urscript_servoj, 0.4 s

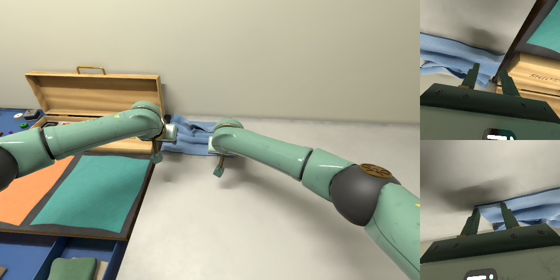R joints 79 -3 -90 53 62 -72 85, 657 30 819, 55 4 -84, -6 100 0, 46. L joints 76 40 -81 87 66 -75 79, 645 239 854, 54 3 -84, -6 100 0, 46. Torso joints 290. Base. Head 9 43. Camera 167 12 1330, 72 11 -68, 15 -99 0
servoj([1.3706, -0.0468, -1.5707, 0.9252, 1.0818, -1.2519, 1.4805]) # right
rq_move(148) # right
servoj([1.3262, 0.6966, -1.4054, 1.5168, 1.1541, -1.3127, 1.3848]) # left
rq_move(148) # left
set_torso([0.290])
set_base([0.000, 0.000, 0.0000])
set_head([0.1515, 0.7513])

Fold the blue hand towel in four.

servoj([1.3677, -0.0481, -1.5724, 0.9191, 1.0822, -1.2511, 1.4764]) # right
servoj([1.3228, 0.6903, -1.4064, 1.5084, 1.1489, -1.3080, 1.3836]) # left
set_base([0.000, 0.000, 0.0002])
